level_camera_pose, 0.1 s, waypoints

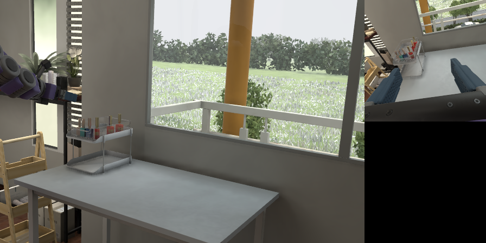R -424 202 1468, 38 28 88, 91 5 -41, 94. Base. Camera 617, 1 18 98, 100 -5 0
R394551617538528588591505459094 B500500500

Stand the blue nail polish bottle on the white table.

R395551617538528588591505459094 B444402624
